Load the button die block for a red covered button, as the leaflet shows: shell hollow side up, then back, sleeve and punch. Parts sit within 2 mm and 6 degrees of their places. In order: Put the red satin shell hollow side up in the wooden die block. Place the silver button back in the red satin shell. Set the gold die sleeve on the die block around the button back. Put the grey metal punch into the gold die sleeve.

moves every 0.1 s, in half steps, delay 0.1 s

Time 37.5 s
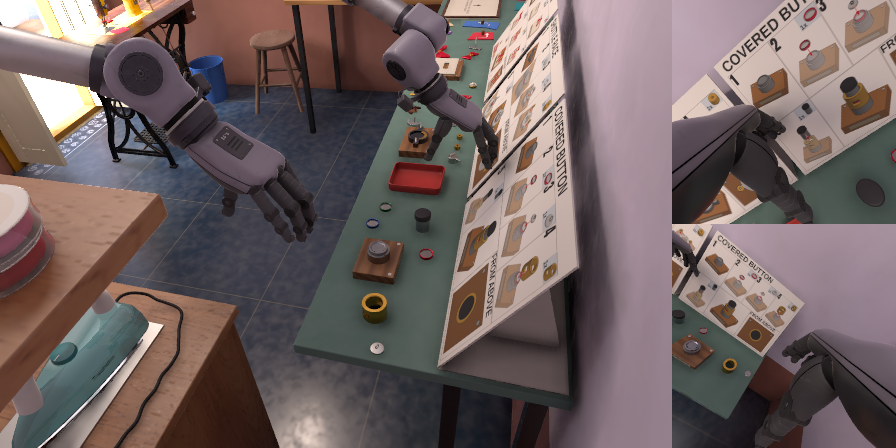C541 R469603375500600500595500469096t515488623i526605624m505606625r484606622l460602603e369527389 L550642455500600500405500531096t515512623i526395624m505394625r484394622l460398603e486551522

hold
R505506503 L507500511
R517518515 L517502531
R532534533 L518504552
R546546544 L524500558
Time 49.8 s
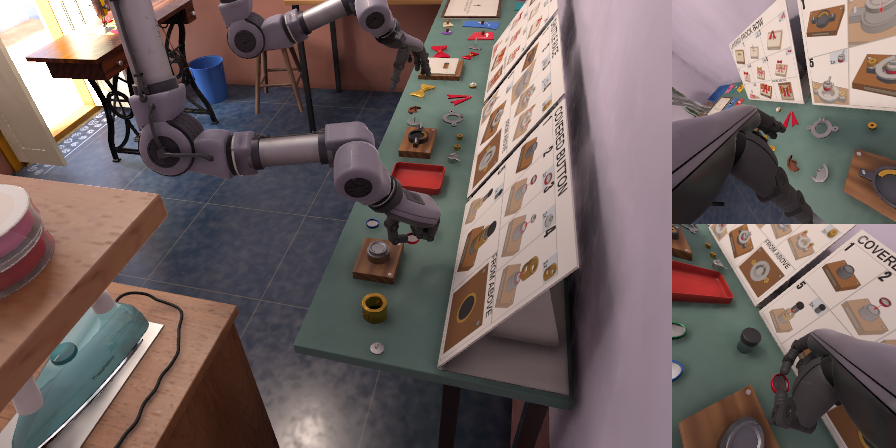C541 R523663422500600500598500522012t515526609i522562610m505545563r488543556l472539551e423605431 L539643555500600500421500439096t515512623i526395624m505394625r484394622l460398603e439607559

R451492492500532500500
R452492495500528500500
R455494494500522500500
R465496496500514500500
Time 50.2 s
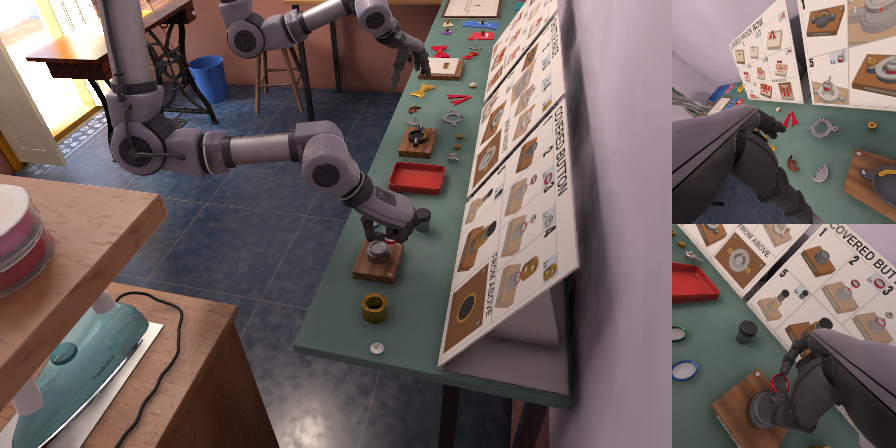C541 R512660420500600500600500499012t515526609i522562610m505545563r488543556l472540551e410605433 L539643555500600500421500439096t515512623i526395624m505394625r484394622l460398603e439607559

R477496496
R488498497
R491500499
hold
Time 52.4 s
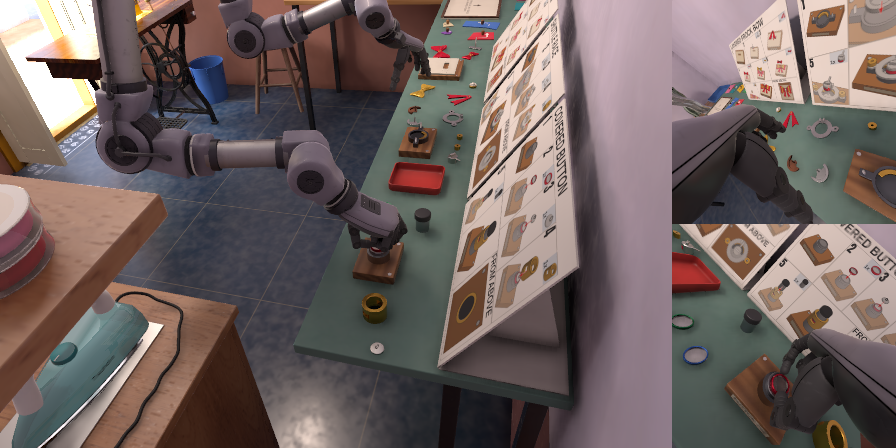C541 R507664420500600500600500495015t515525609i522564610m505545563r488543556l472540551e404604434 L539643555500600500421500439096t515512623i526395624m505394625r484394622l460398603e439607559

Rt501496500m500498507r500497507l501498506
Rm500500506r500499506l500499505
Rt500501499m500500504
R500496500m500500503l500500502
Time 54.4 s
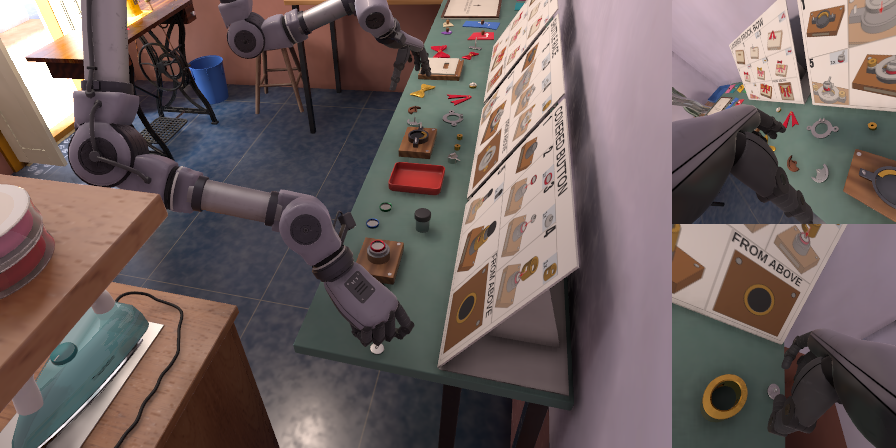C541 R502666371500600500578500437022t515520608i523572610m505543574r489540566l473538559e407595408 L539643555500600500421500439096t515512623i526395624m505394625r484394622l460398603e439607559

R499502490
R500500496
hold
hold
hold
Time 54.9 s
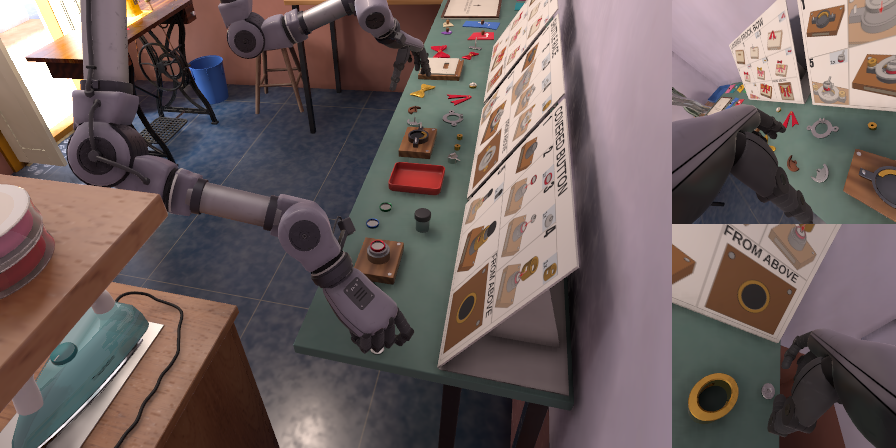C541 R502667369500600500578500437022t515520608i523572610m505543574r489540566l473538559e408594407 L539643555500600500421500439096t515512623i526395624m505394625r484394622l460398603e439607559

R500518500t500504500i499496499
R500536500t500507500i499492499
R501536503t500510500i499490499
R499528502t500509500i499495500
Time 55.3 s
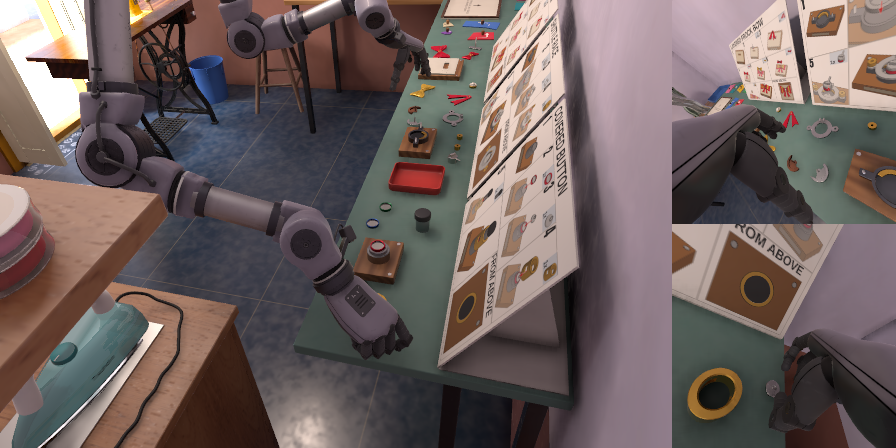C541 R502672370500600500578500437015t515525608i523567609m505543574r489540566l473538559e410596409 L539643555500600500421500439096t515512623i526395624m505394625r484394622l460398603e439607559

R500518500i499496500
R500512500t500495499i500499499r500500499
Rt500493500i500499500r500501500
Rt500497500i500499500r500501500
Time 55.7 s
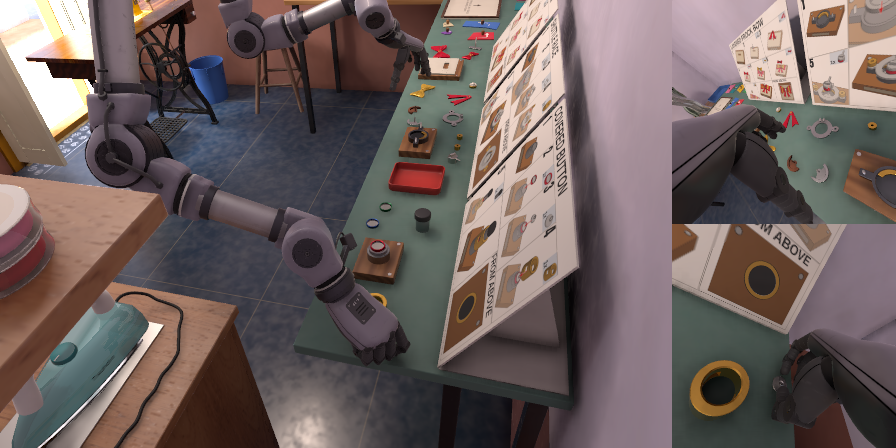C541 R502675370500600500578500438008t515529608i522562609m505543574r489540566l473538559e412597411 L539643555500600500421500439096t515512623i526395624m505394625r484394622l460398603e439607559

Rt500502501i500499501r500500501
Rt500504500
Rt500506500i500498500
Ri499495500
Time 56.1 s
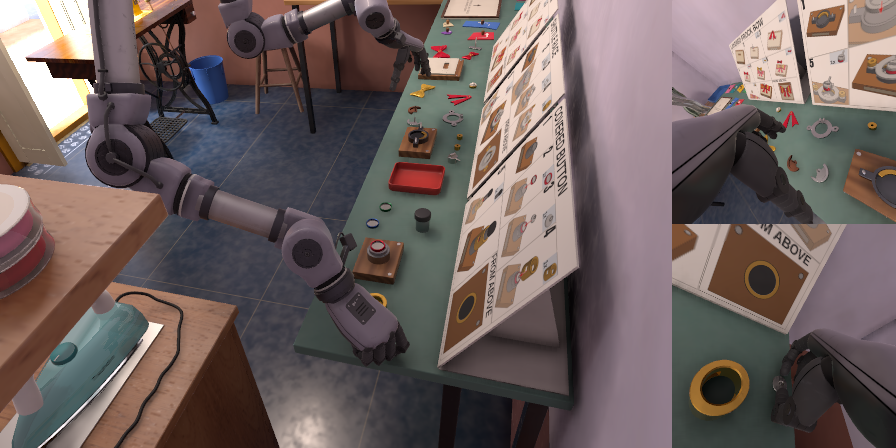C541 R502675370500600500578500438008t515529609i522561610m505543574r489540567l473538559e412597412 L539643555500600500421500439096t515512623i526395624m505394625r484394622l460398603e439607559

Rt500504500
Rt500503500i499495500
Rt500503500i499495500
Rt500503500i499495500
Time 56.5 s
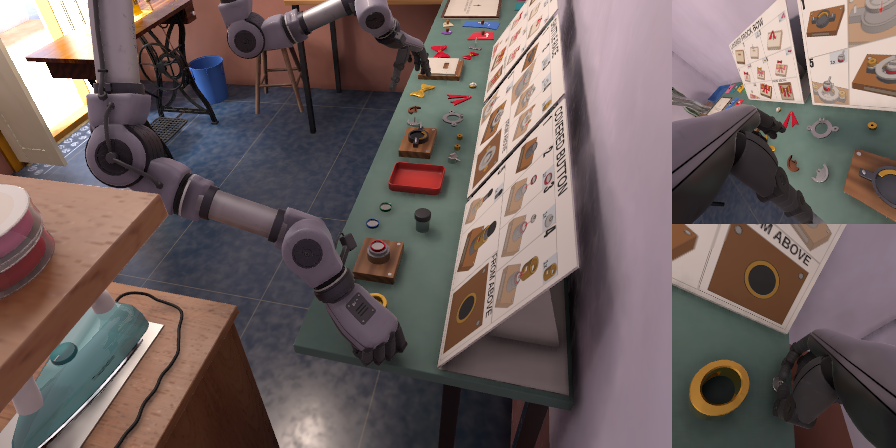C541 R502675370500600500578500438001t515534609i522556610m505543574r489540567l473538559e412597412 L539643555500600500421500439096t515512623i526395624m505394625r484394622l460398603e439607559

Rt500504500i499496500
Rt500504500
Rt500505500
Rt501501498i500497498r500500499
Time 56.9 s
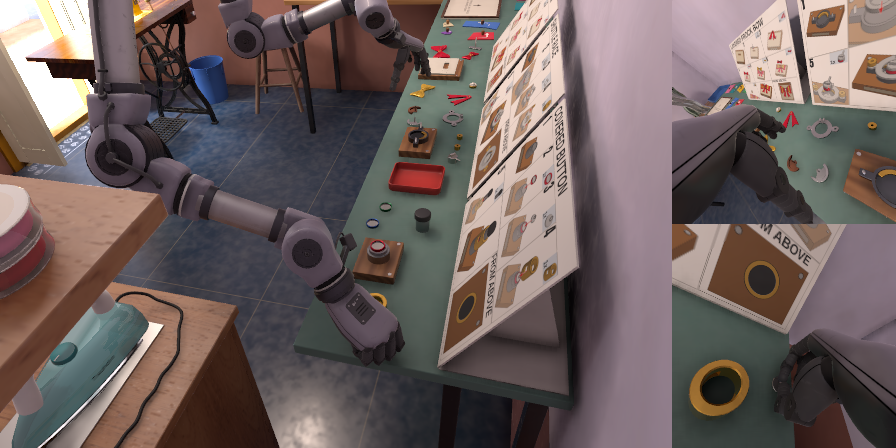C541 R502675370500600500578500438000t515538609i521551610m505543574r489540567l473538559e412597412 L539643555500600500421500439096t515512623i526395624m505394625r484394622l460398603e439607559

Rt501503497i500495496m500500498r500500497l500500498
Rt501505496i499493495m500500497
Rm500500497r500500497l500500497
Rm500500497r500500497
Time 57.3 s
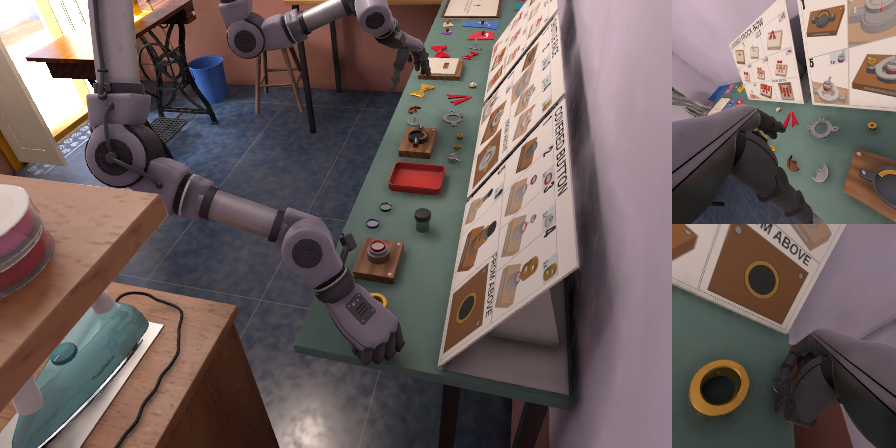C541 R502675370500600500578500438000t515538608i521550609m505543572r489540564l473538557e412597411 L539643555500600500421500439096t515512623i526395624m505394625r484394622l460398603e439607559

R500490500m500500497r500500497l500500498
R501478503m500500497r500500497l500500498
R502460513m500500497r500500497l500500498
R503446530
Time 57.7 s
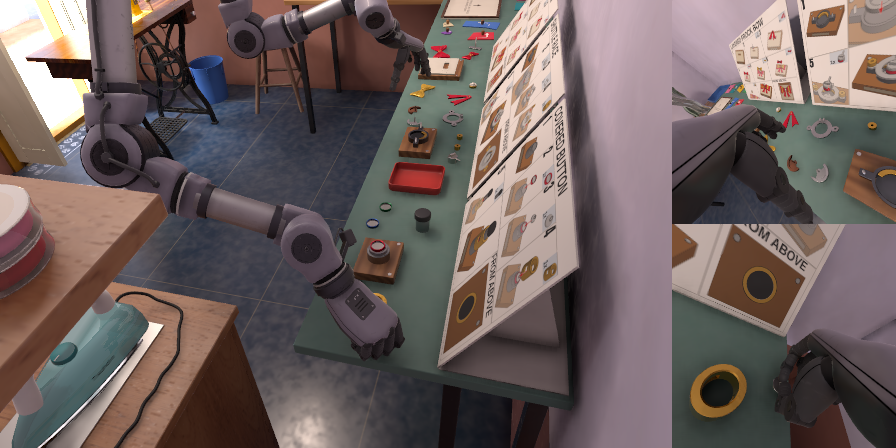C541 R502672370500600500578500437000t515538608i521550609m505543568r489540560l473538555e411596411 L539643555500600500421500439096t515512623i526395624m505394625r484394622l460398603e439607559

R505454561m500500497r500501497l500501498
R509466591
R510480608502498501500
R511486611m500501498r500501499l500501498
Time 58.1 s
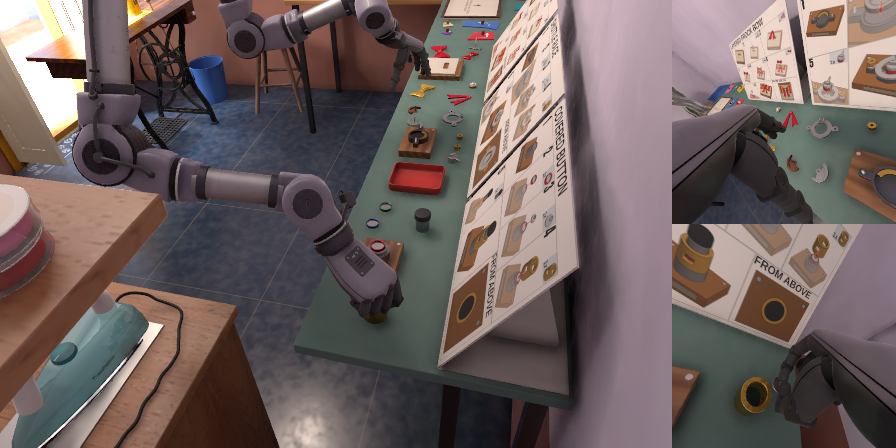C541 R503662385500600500578500438000t515538608i521550609m505543565r488541557l473538553e405597414 L539643555500600500421500439096t515512623i526395624m505394625r484394622l460398603e439607559

R510490608500498500500
R511492607
R509494591
R509494575
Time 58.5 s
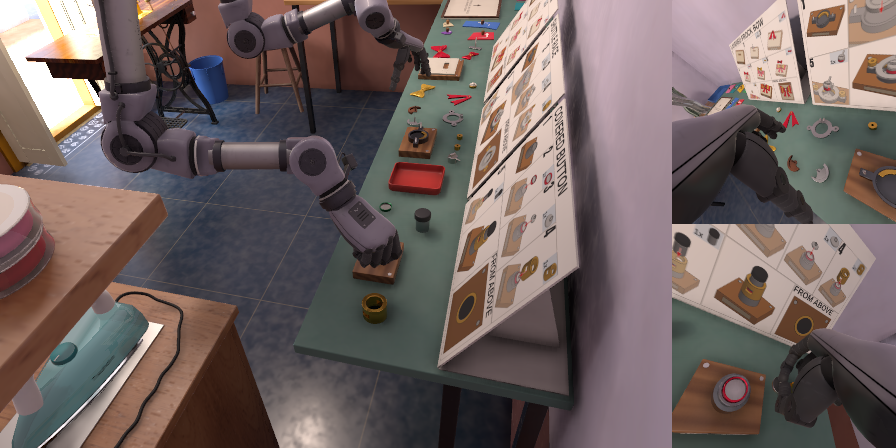C541 R506660409500600499579500438000t515538608i521550609m505544563r488542556l472539551e406605436 L539643555500600500421500439096t515512623i526395624m505394625r484394622l460398603e439607559

R506496552
R503498530
R500498516
R501500510
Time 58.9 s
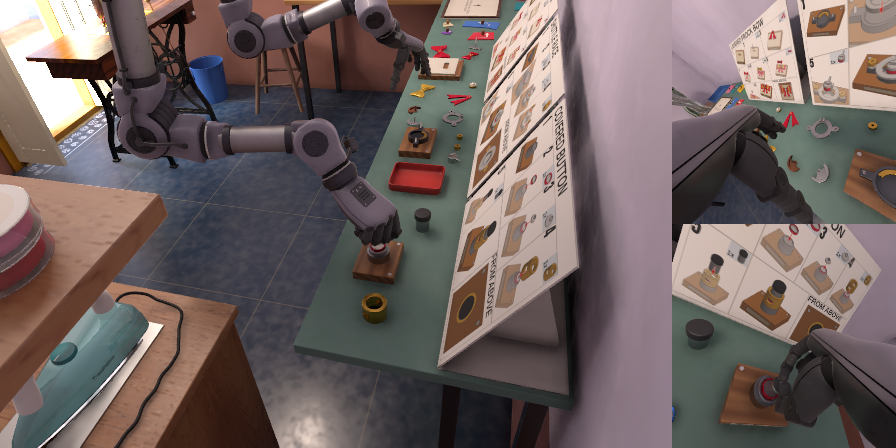C541 R506659418500600500579500438000t515538608i521550609m505544563r488542556l472539551e407606449 L539643555500600500421500439096t515512623i526395624m505394625r484394622l460398603e439607559

hold
hold
hold
R501506498
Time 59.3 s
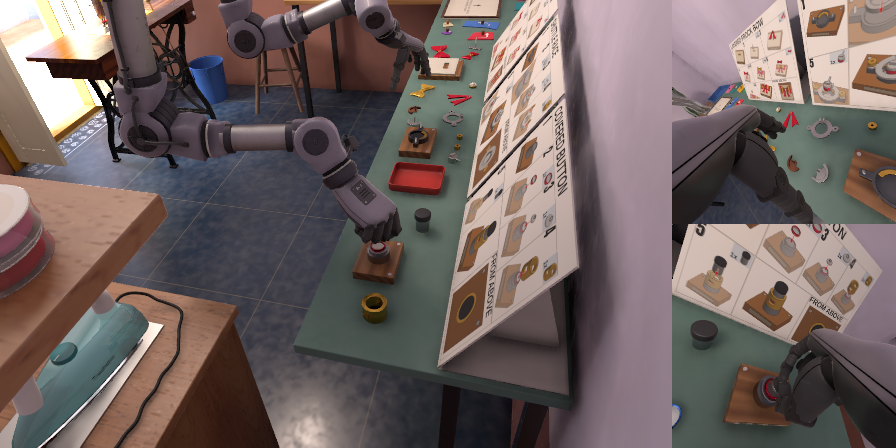C541 R507659420500600500579500438000t515538608i521550609m505544563r488542556l472539551e407606451 L539643555500600500421500439096t515512623i526395624m505394625r484394622l460398603e439607559

R503510499
R503510499
R500508500
hold
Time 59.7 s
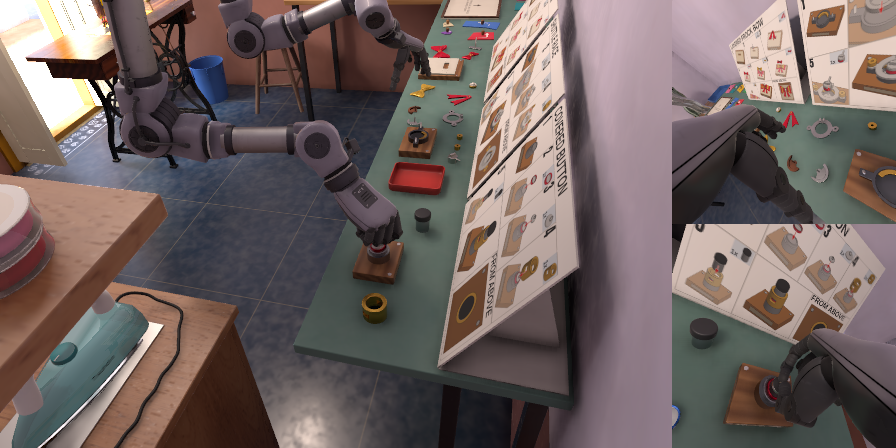C541 R507661420500600500579500438000t515538608i521550609m505544563r488542556l472539551e408606450 L539643555500600500421500439096t515512623i526395624m505394625r484394622l460398603e439607559

hold
hold
R500504500
R498508499
R500510500
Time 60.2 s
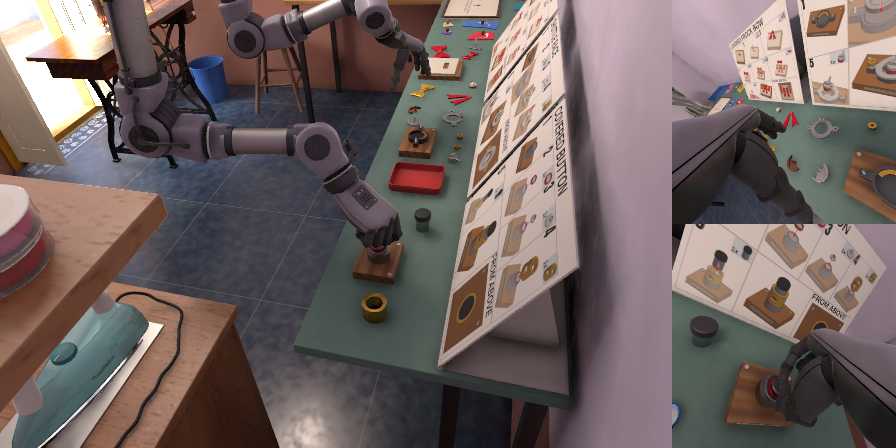C541 R507662420500600500579500438000t515538608i521550609m505544563r488542556l472539551e408606450 L539643555500600500421500439096t515512623i526395624m505394625r484394622l460398603e439607559

R500508500
hold
hold
hold
Rt501503499i500497499
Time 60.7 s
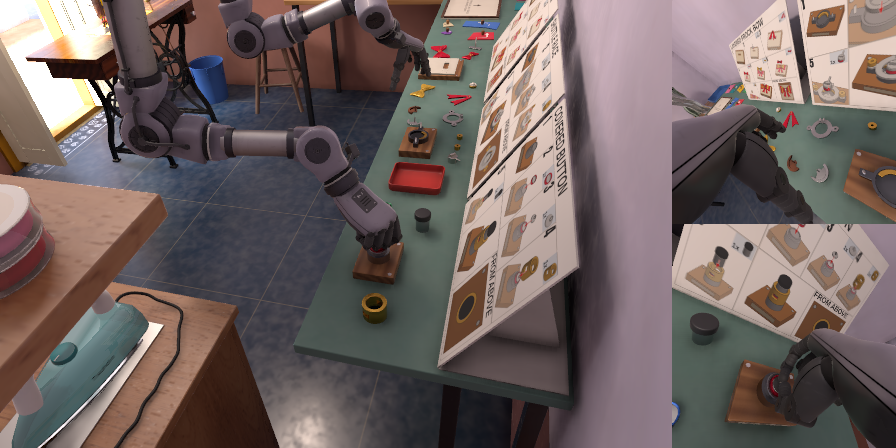C541 R507664419500600500579500438000t515538608i521550609m505544563r488542556l472539551e408606450 L539643555500600500421500439096t515512623i526395624m505394625r484394622l460398603e439607559

Rt501500500i500499500
Rt500499500i500501500
hold
Rt500499500i500502500
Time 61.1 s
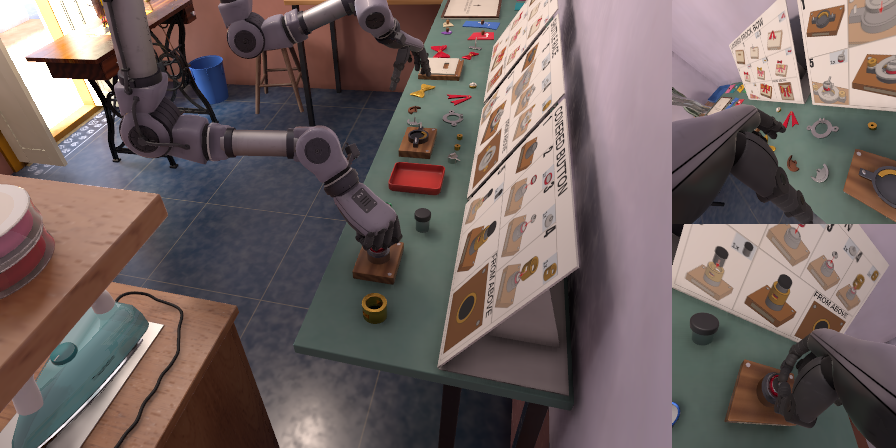C541 R507664419500600500579500438000t515537608i521551609m505544563r488542556l472539551e408606450 L539643555500600500421500439096t515512623i526395624m505394625r484394622l460398603e439607559

Rt500498500i500502500
Rt500495500i501505500m500500501
Rt500494500i501508500m500499505r500499505l500499504
Rt501497500m500500506r500498506l500499505
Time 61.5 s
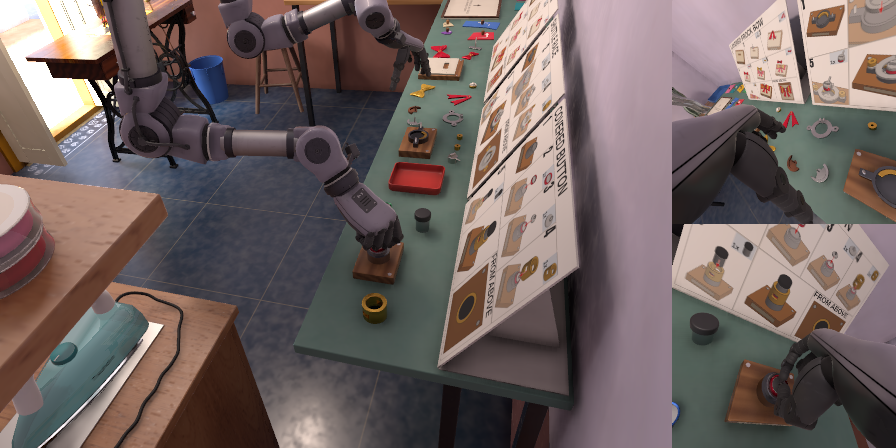C541 R507664419500600500579500438001t515534608i522554609m505544564r488542556l472539551e408606450 L539643555500600500421500439096t515512623i526395624m505394625r484394622l460398603e439607559

Rm500500506r500498506l500500506
Rt500501500i500502500m500500506r500499505l500499505
hold
R500494500m500500503r500500503
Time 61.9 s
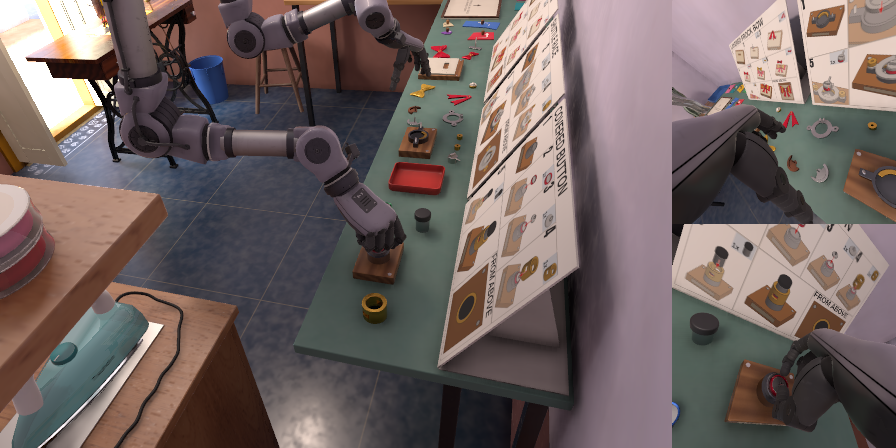C541 R507664419500600500579500438005t515532608i522560609m505544572r489540564l473538558e408606450 L539643555500600500421500439096t515512623i526395624m505394625r484394622l460398603e439607559

R500486500
R500474500m500500501
R500464500
R500464500
